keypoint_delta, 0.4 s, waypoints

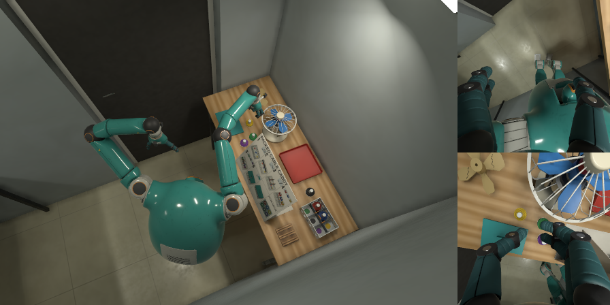R 180 1458 899, 16 98 8, 62 -3 -79, 21, tips 0 -20 145, 12 19 146, -12 18 147. L -323 1333 606, 0 100 -1, 99 0 -17, 126, tips 0 75 145, 12 -74 147, -12 -74 147. Base. Camera 1681, 1 92 40, 100 -1 0

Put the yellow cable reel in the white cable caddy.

R473581538495499500498500516t500500500i500500500m500500500 L500501500500499500500499500 B500500500
